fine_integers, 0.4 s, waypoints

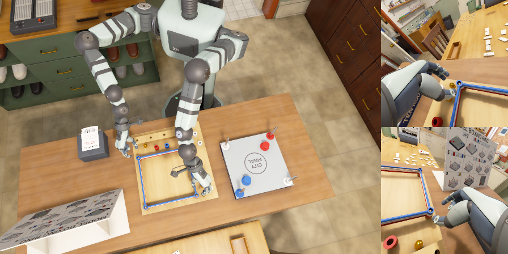R 613 -45 87, 8 47 -88, 99 -17 0, 20, tips 13 17 104, 13 63 105, 5 36 63, -8 34 56. L 654 286 87, 34 -5 -94, -17 -99 0, 33, tips 12 -17 104, 20 -62 105, 5 -62 105, -9 -34 55. Base. Camera 829 333 1137, -37 -16 -92, -38 92 -1
61308,-4513,8745,-21217,-17882,-5397,2022,1276,1655,10411,1303,6251,10483,521,3622,6253,-839,3373,5598,65444,28581,8724,30573,-2662,5396,3252,1217,-1672,10413,1980,-6168,10512,495,-6198,10492,-854,-3364,5517,0,0,0

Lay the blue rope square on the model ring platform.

62304,-2443,4999,-21220,-17883,-5393,2089,1289,1639,10411,1303,6256,10481,519,3614,6252,-839,3374,5628,67437,28605,5015,30521,-2627,5353,3252,1233,-1694,10414,1978,-6146,10511,492,-6204,10488,-857,-3387,5498,-34,6,1
